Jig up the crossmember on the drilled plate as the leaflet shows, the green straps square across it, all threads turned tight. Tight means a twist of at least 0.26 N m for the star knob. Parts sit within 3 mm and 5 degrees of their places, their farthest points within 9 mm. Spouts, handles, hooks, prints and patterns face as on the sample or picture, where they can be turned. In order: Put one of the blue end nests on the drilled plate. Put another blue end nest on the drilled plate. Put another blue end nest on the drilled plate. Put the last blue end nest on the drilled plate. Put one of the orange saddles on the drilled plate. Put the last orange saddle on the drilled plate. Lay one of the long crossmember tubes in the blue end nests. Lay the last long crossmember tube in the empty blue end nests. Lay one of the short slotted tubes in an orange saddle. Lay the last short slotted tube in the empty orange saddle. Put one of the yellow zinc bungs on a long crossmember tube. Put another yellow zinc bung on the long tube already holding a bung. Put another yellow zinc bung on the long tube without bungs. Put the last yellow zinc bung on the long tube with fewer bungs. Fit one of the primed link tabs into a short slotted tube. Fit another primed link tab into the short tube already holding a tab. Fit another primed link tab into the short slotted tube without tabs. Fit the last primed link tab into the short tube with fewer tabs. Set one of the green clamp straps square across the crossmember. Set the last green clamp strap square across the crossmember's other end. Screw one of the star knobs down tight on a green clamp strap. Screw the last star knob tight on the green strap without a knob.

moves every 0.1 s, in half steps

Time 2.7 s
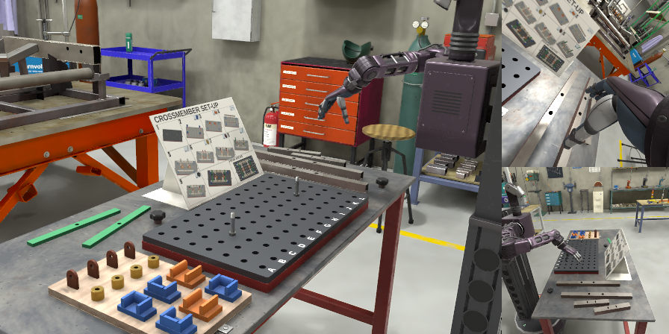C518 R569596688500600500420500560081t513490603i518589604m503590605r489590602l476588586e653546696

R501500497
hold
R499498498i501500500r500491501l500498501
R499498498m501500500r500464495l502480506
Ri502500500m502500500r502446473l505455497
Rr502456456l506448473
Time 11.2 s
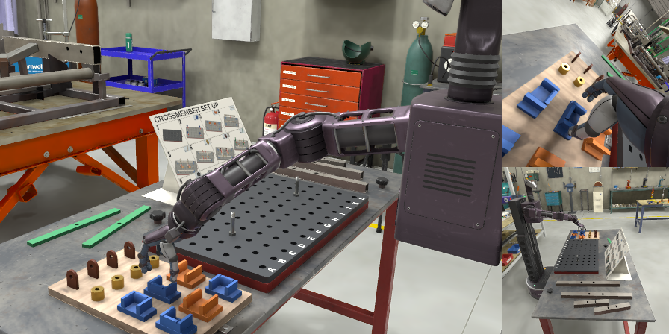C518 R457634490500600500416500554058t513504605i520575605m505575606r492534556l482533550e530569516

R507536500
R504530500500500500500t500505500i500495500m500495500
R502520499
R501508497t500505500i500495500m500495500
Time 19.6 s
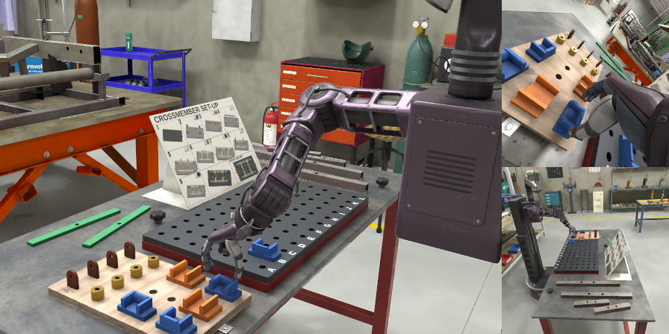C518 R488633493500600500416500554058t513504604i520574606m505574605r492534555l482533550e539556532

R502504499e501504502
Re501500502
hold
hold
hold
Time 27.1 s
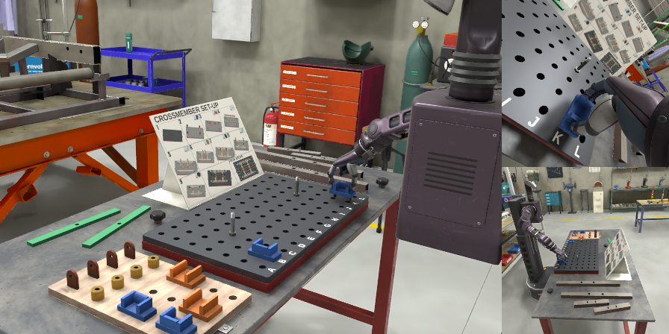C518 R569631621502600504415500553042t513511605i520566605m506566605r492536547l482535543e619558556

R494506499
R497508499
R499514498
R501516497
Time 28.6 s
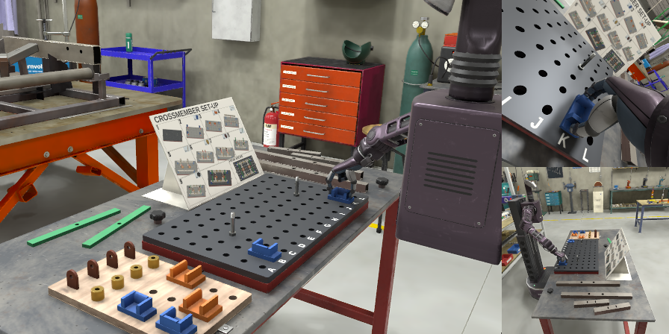C518 R569636621501600502416499554051t512507605i520571605m506571605r492536547l482535543e616561557

R499498498t500498500i500502500m500502500r500498505l500499503
Rr500499503l501497503
R499486498t500499500i500501500m500501500r500500502l501498503
R498462497t500499500r500500502
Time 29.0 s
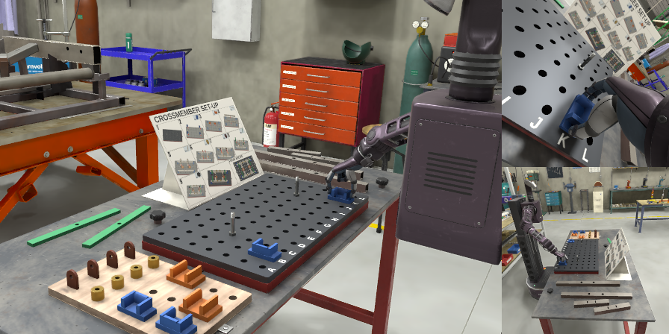C518 R569636621500600502416499554056t512505605i520574605m506573605r492534551l482533547e616561557

R487448480500502500500l500500502
R464450447498504501500r500500502
R444462417498504501500r500500502l500500502
R431476401500504500500
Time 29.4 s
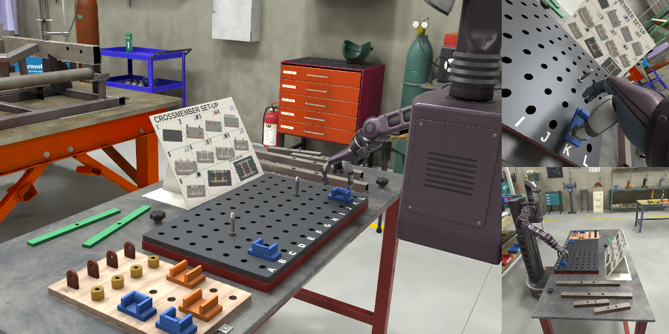C518 R565628615500600502417499555058t512504605i520575605m506575605r492534554l482533549e623555555

R429490398500506500500r500500502
R428496396500506500500r500500501
R426498397498506501500
R426500397498506501500
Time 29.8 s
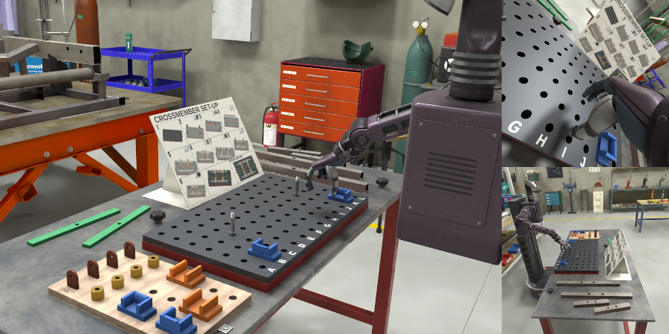C518 R549625593500600502419499558058t512504605i520575605m506575605r492534556l482533550e624554555

R426500397498508501500
R428500399e451496516
R428500399500506500500
R426500397500506500500
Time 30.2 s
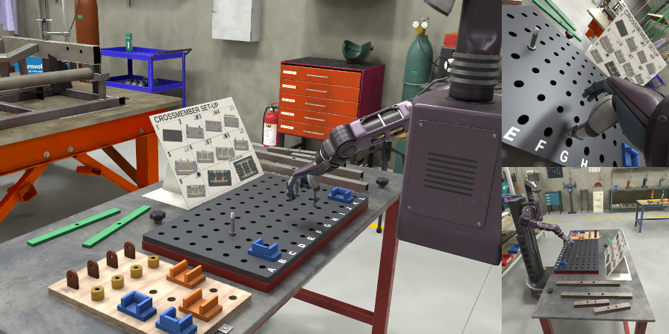C518 R534626573500600502421499562058t512504605i520575605m506575605r492534556l482533550e614554558

R429500398498508501500
R429498398498506501500
R428500396498506501500e401508503
R429500398500506500500e392504497
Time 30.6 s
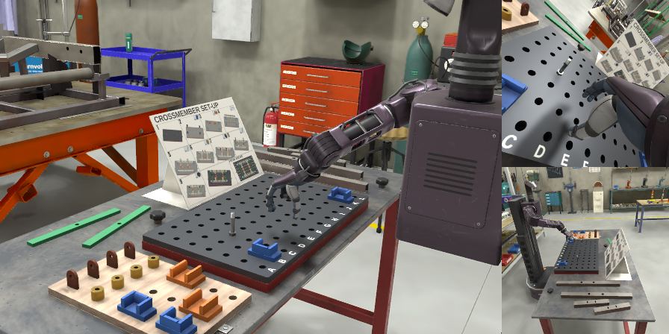C518 R520626553500600501424499565058t512504605i520575605m506575605r492534556l482533550e597556559

R428500399500506500500e381500487
R429500398500506500500e380502478
R428498396500506500500e382504470
R428498396498506501500e375488455
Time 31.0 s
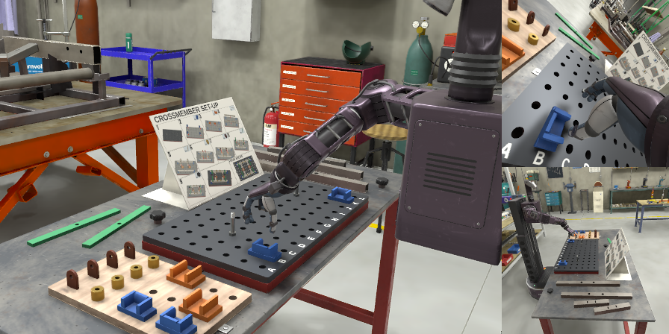C518 R506626533500600501427499569058t512504605i520575605m506575605r492534556l482533550e573556555

R429498398498504501500e371470441
R429498398500504500500
R429500398499506498500
R429500398500506500500
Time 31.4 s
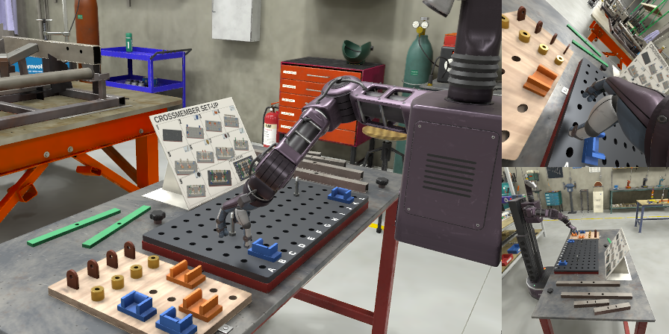C518 R492626513500600500430500571058t512504605i520575605m506575605r492534556l482533550e550554543

R432504403500506500500
R438510409500504500500
R452520426498504501500e427460409
R469530451
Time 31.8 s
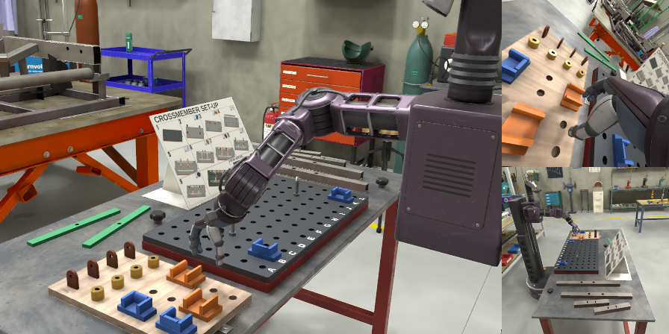C518 R480627497501600500432501573058t512504605i520575605m506575605r492534556l482533550e534555526

R483524477501502502500
R496516490
hold
hold
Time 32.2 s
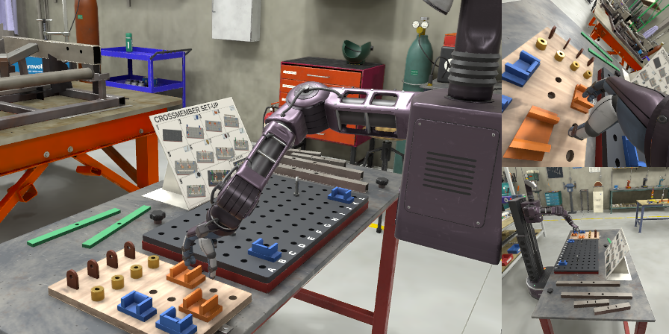C518 R477632493500600500433500574058t512504605i520575605m506575605r492534556l482533550e531554521

hold
hold
hold
R503500501
hold
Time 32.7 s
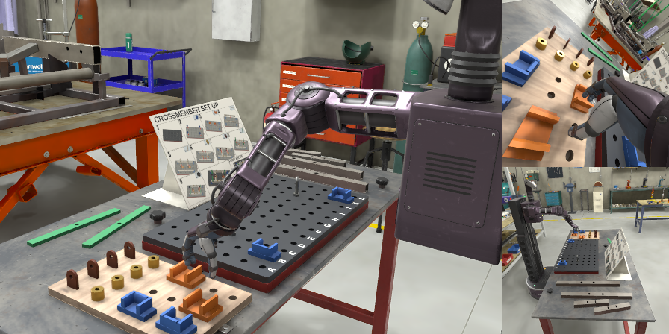C518 R477632493500600500433500574058t512504605i520575605m506575605r492534556l482533550e531554521

hold
R502500499
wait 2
B500500505
B500499518
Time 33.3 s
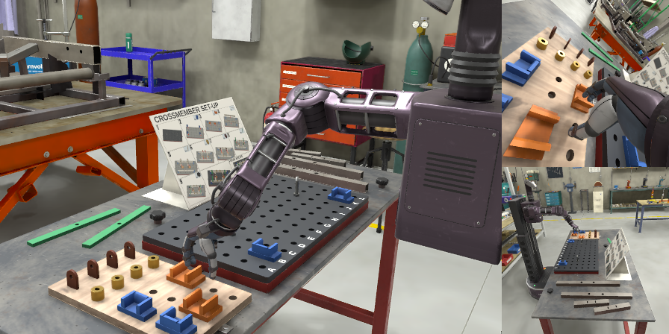C518 R477632492500600500432500573058t512504605i520575605m506575605r492534556l482533550e531554521

B499498536
B499497552
B498496560
B498496562
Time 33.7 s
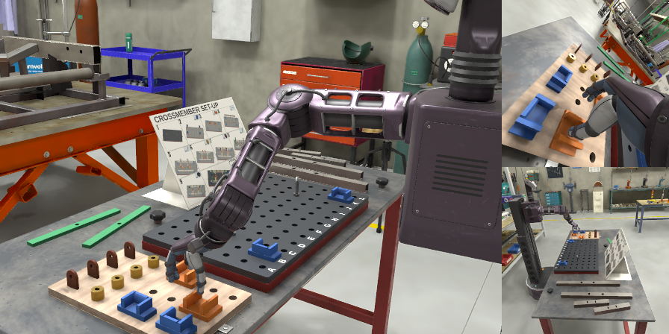C518 R471632475500600500422500562058t512504605i520575605m506575605r492534556l482533550e521554513

B499497556
B499497544
B499498527
hold
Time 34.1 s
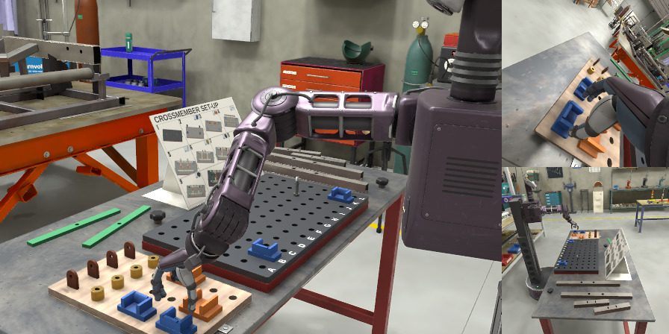C518 R469632462500600500415500553058t512504605i520575605m506575605r492534556l482533550e513554504

hold
hold
hold
R500504500
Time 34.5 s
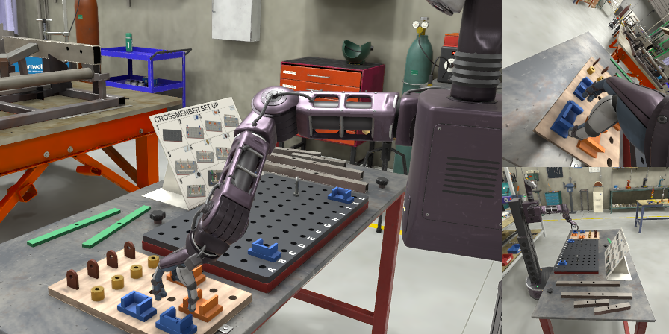C518 R469632462500600500415500553058t512504605i520575605m506575605r492534556l482533550e513554504

R501510502500502500500
R501510502
R500506500
R502502499
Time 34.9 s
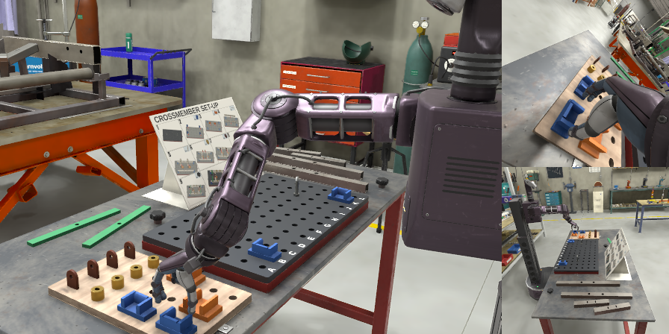C518 R469634463500600500416500554058t512504605i520575605m506575605r492534556l482533550e513556504

R502502499
R502500499
hold
hold
R502514496
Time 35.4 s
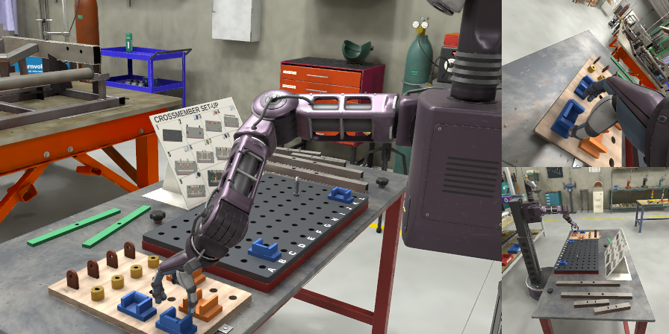C518 R469634463500600500416500554058t512504605i520575605m506575605r492534556l482533550e513556504

R503530493
R503536493
R501532494t500505500i500495500m500495500
R501520497501500502500
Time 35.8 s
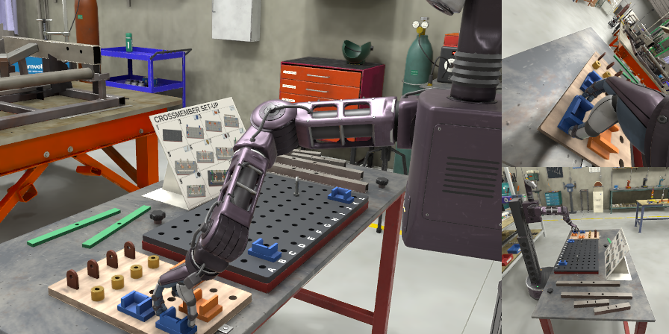C518 R469640462500600500416500554057t512505605i520574605m506574605r492534556l482533550e513561502

R502510499m500495500
Rt500504500i500495500m500495500
Rt500504500i500495500m500495500
Rt500504500i500495500m500495500
Rt500501500i500499500m500499500
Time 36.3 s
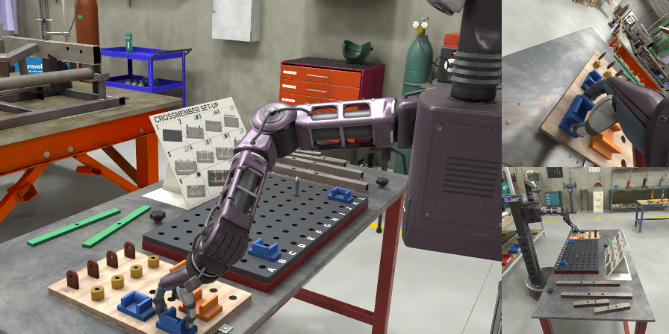C518 R469641462500600500416500554045t513509605i520567606m506567605r492534556l482533550e513562502

Rt501510499i500497499m500497499r500500499l500500499
Rt501519497i499493499m499493498r500500497l501500498
R502492499t502524495i499489498m499490497
R502482499t501522496l501500498
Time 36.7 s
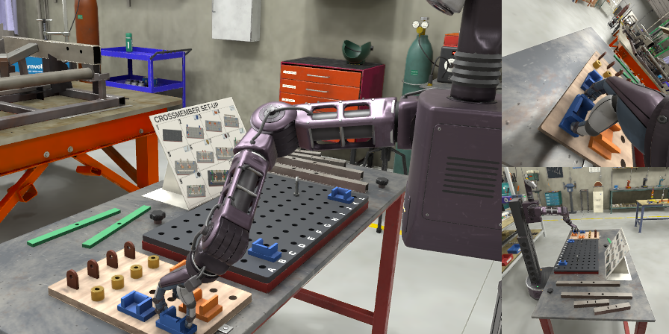C518 R469640462500600500416500554043t513512604i519567605m505567605r492534553l483533548e513562502

R502470499t501523495i499487498m500487497r500500498l501500498e499474506
R501462497r500500498e499468506
R501458497r500500498l500500498e500468507
R501462497e501476509
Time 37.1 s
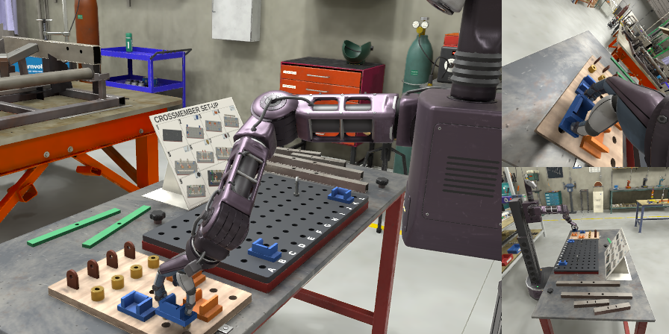C518 R469633462500600500416500554043t513511604i519566605m505566605r492533551l483533546e512556503

R502476499m500488497r500500498l500500498e500482504
hold
R502496499
Rr500501498l500501499
hold
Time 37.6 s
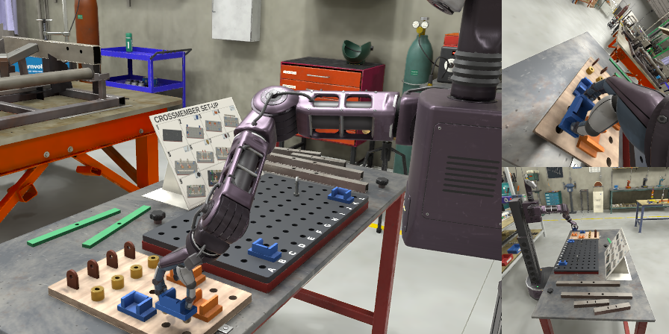C518 R469631462500600500416500554043t513511604i519566605m506566605r492533549l482533545e512554504

R500490504
R499478517
R496470543r499501499l500501499
R494472574
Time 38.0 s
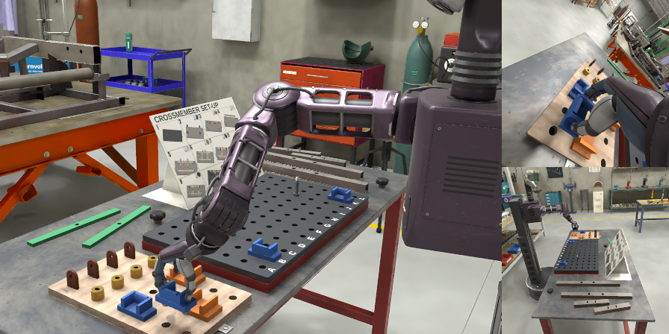C518 R468628466500600500416500554043t513511604i519566605m506566605r492534548l482534544e513552507

R493480599e529472574
R492488609
R490494612
R489496611
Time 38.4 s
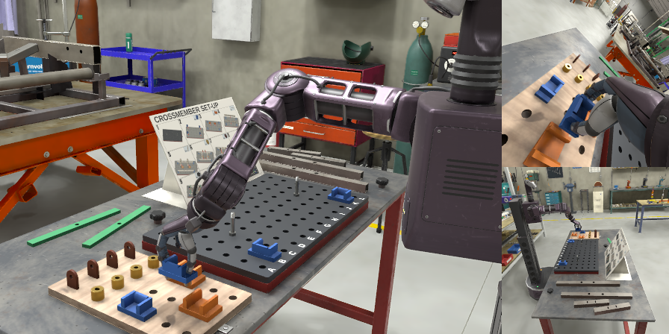C518 R467625484500600500416500554043t513511604i519566605m506566605r491535547l482535543e520548522

R490498612e543490565
R492500611e544492560
R492498611e547512560
R491500610
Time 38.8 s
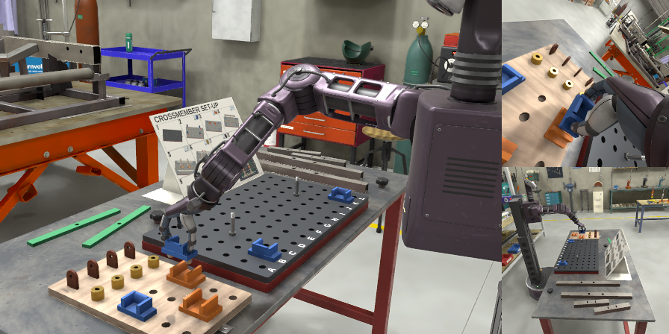C518 R465626506500600500416500554043t513511604i519566605m506566605r491535547l482535543e529547535

R490498612
R489500611503498501500
R489496611
R491498610e533518531
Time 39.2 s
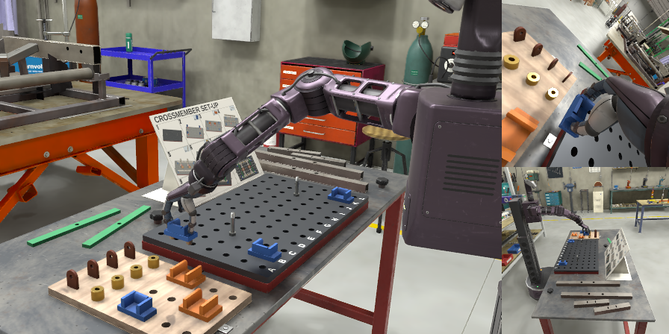C518 R462626532500600501415500553043t513511604i519566605m506566605r491535547l482535543e537550543

R490498608e528518522
R490502605e517514513
R491506595
R494512577
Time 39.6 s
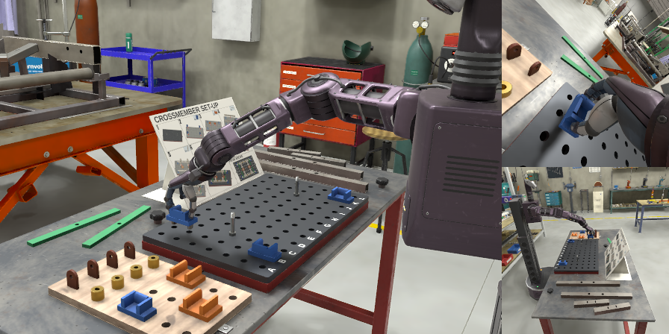C518 R460626551500600501415500553043t513511604i519566605m506566605r491535547l482535543e541553546

R496518554
R497520530
R500518512
R501512502
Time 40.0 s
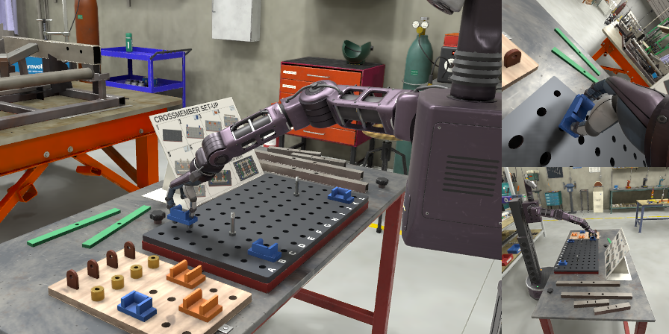C518 R459630561500600501415499553043t513511604i519566605m506566605r491535547l482535543e540557545

hold
hold
R501498497
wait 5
R501496494
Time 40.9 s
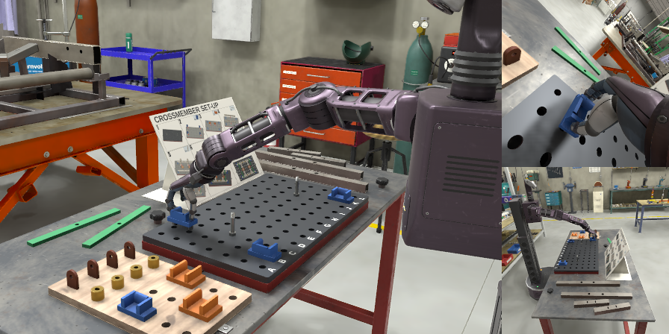C518 R459631561500600501415499553043t513511604i519566605m506566605r491535547l482535543e540557545

hold
hold
hold
R501500497
R500504496498500501500
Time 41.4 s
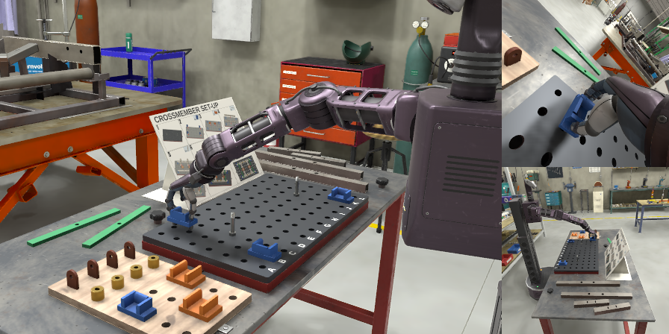C518 R459631561500600501415499553043t513511604i519566605m506566605r491535547l482535543e540557545

R499508494
R500510496
R501514497
R501516497
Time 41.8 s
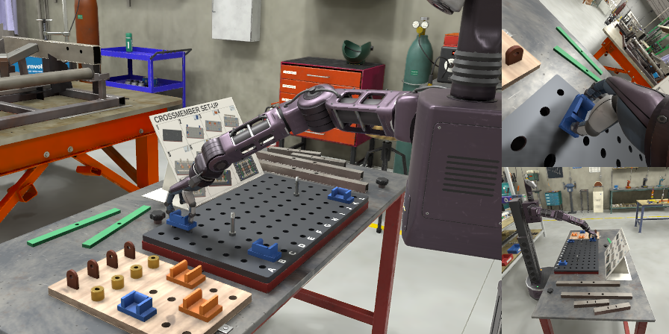C518 R459634560499600500415499553043t513511604i519566605m506566605r491535547l482535543e539559544

R501516497
R501512497
R502506496
hold
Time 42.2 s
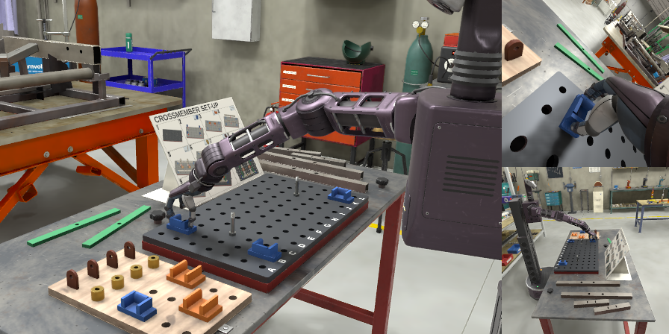C518 R459636561499600500415499553043t512511604i519566605m506566605r491535547l482535543e539561544

hold
Rt501518497i500491499m499491498r500501500
Rt500506500i500497500m500497500
Rt500499500i500501500m500501500r500499500
Rt500497500i500503500m501503500r500499500
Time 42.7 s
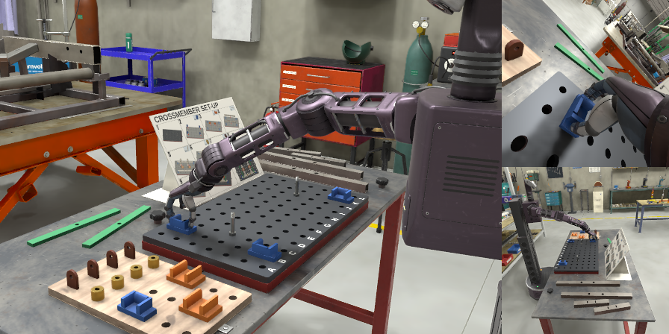C518 R459636560499600500415499553045t512510604i519568605m505568605r491535547l482535543e539561544

Rt500495500i500505500m500505500
Rt501493500i500506500m500506500r500500503l500500501
Rt501495500i500503500r500499503l500498504
Rt500498500r500499506l500499504
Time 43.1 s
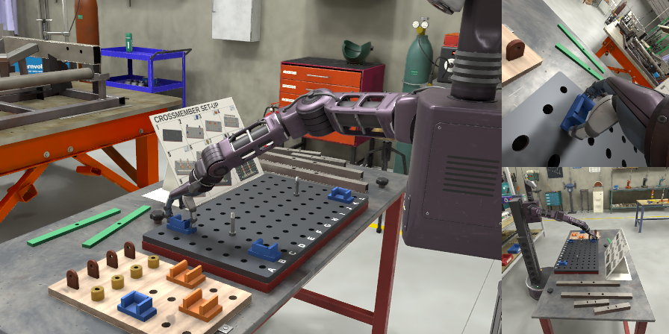C518 R459637560499600500415499553057t513504604i520573605m505574605r492534550l482534545e539561544

R502496499t500499500i500501500m500502500l500499502
R502478499l500500501
R500458493m500501500r500500502l500500501
R496452460m500499500l500500502e500460504
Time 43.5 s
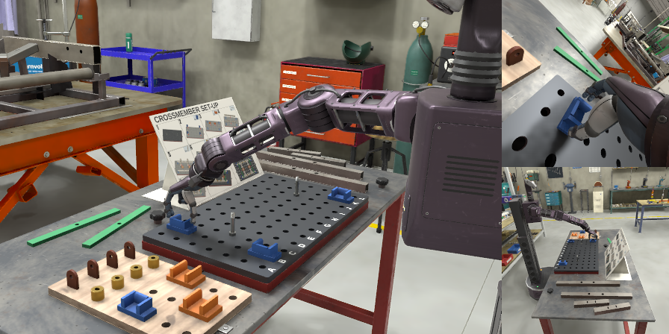C518 R459632560499600500415499553059t513503604i520574605m505575605r492533554l481533547e540559545

R493460424t500501500m500499500
R489474396r500500501l501499502
R488488387l501500501
R485496382l501500501
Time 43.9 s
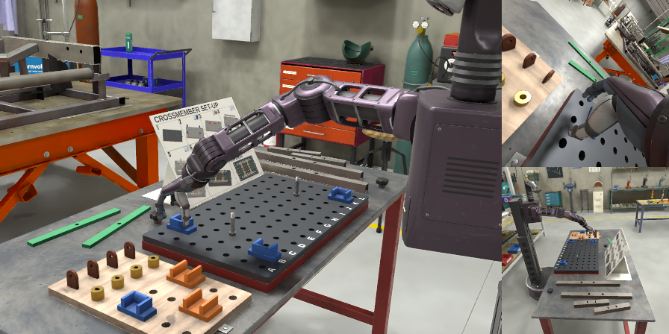C518 R456628540499600500415499553058t513504604i520574605m505575605r492533555l482533549e537554543

R487498381e461496463
R486498379e455494455
R487498381
R487500381499500498500
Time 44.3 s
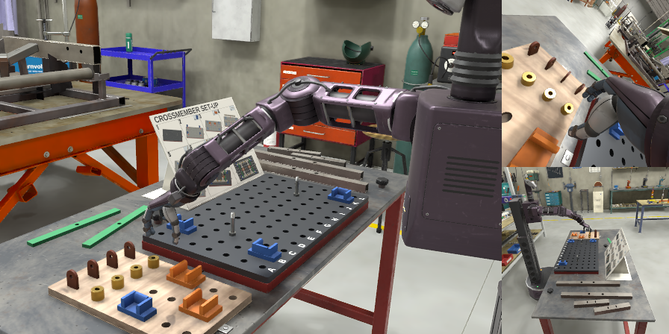C518 R454627519499600501415499553058t513504604i520574605m505575605r492533555l482533550e528553534

R488500383
R488500383e453504433
R488500383
R487502385
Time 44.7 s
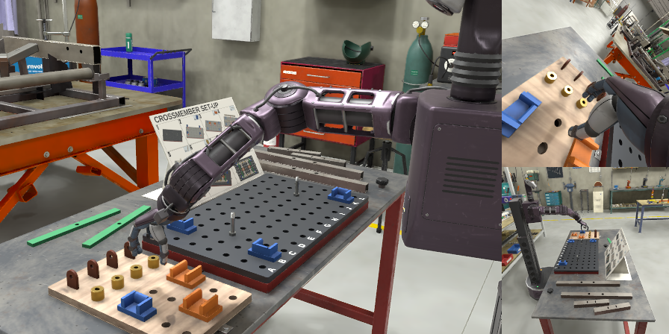C518 R451628494500600500415500553058t513504604i520574605m505575605r492533555l482533550e520554522

R488504390
R490512405
R493516424e477516437
R495522451
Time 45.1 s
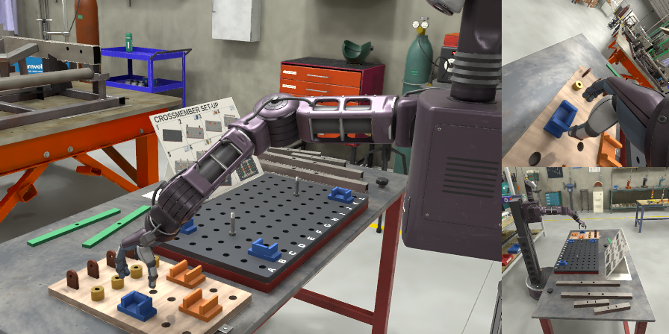C518 R448630476500600500415500553058t513504604i520574605m505575605r492533555l482533550e514558508

R499522475
R499518491
R501510497
R502502499
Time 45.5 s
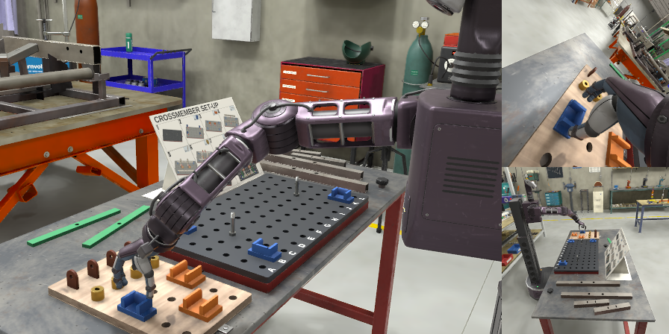C518 R448634474500600500415500553058t513504604i520574605m505575605r492533555l482533550e513561504

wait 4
R502500499
hold
R502502499
hold
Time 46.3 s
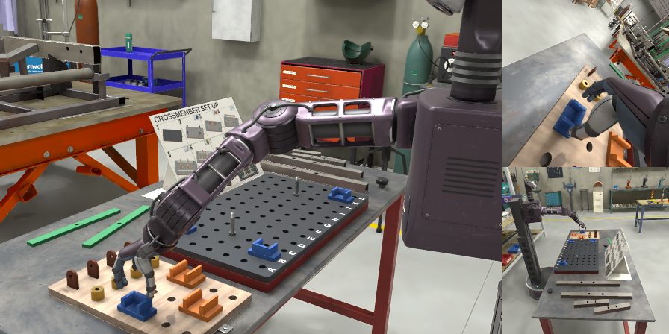C518 R448634475500600500415500553058t513504604i520574605m505575605r492533555l482533550e513561505

R502500499
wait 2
R502512499500502500500
R502526499
R503534498
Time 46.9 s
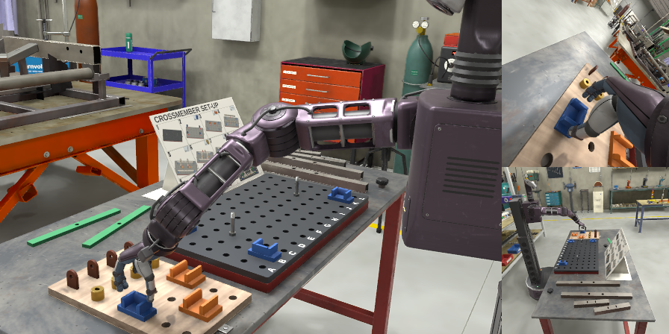C518 R448636475500600500416500554058t513504604i520574605m505575605r492533555l482533550e513563504

R502530499t500505500i500495500m500495500
R502520499
Rt500505500i500495500m500495500
Rt500505500i500495500m500495500
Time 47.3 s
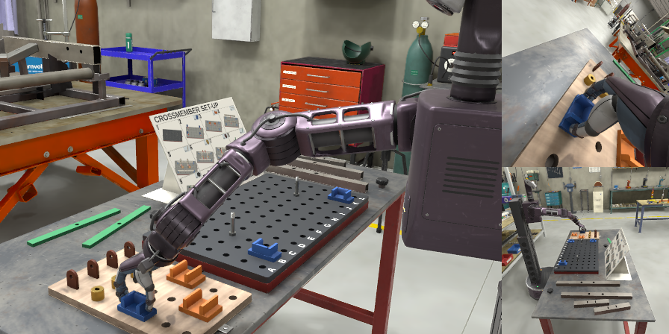C518 R448641475500600500416500554049t513508604i520570605m505570605r492533555l482533550e514566503

Rt500504500i500495500m500495500
R502500499t499500500i500495500m500495500
Rt500508500i500497500m500497500
Rt501518497i500494499m500494498r500500498l500500498
R503498498t502526495i499491498m500491497
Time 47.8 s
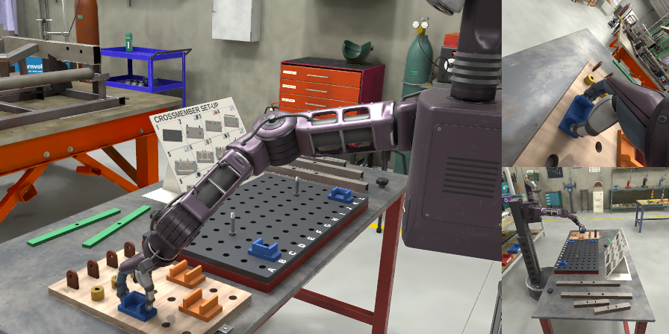C518 R448641475500600500416500554044t513510605i520566605m506567605r492533555l482533549e514566503

R502492499t502524495r500500497
R502482499t502524495i499487498m499487497l501500498
R502470499t502523495r500500498
R501460497r500500498l501500498
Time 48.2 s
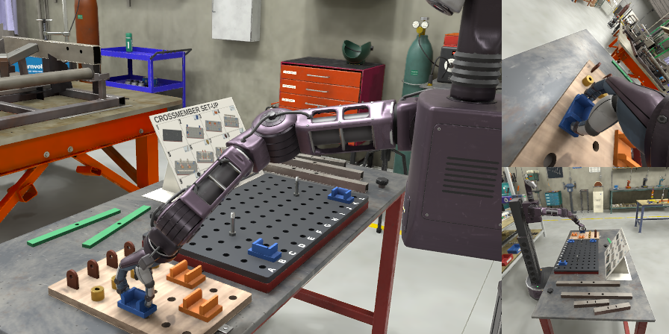C518 R448638475500600500416500554043t513512604i520567605m505567605r492533552l483533547e514564504

R501458497e497468507
R501460497m500488497r500500498l500500498
R502474499
R502488499t501524495r500500498l500500498
